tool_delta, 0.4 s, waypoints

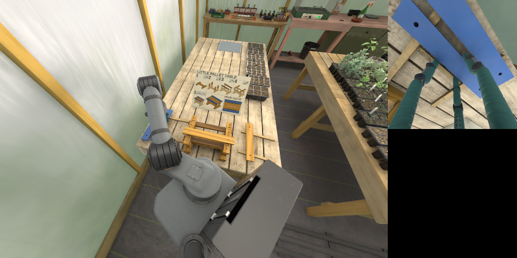R -236 803 634, 0 100 0, -96 0 26, 71. Base. Camera 834, 0 81 59, 100 0 0

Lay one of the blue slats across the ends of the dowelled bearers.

R499478407500500526490 B500500500
